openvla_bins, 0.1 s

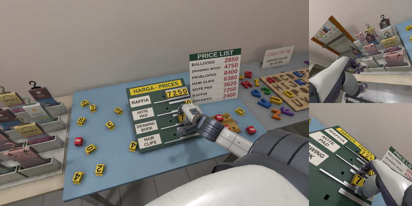R 140 70 753, -10 36 93, -26 -91 32, 30, tips 15 24 124, 24 69 125, 6 69 125, -10 43 56, -22 42 51. L -549 216 383, -1 65 76, 71 54 -46, 37, tips 15 -20 124, 24 -73 125, 6 -73 125, -10 -41 66, -21 -39 59. Base. Head -31 49. Camera 695, 0 -65 -76

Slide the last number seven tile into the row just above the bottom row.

128 128 128 128 128 128 84 128 127 128 128 131 128 128 131 128 128 128 128 128 128 128 128 128 128 128 128 128 100 128 128 128 128 128 128 128 128 128 128 128 128 128 128 128 128 128 128 128 128
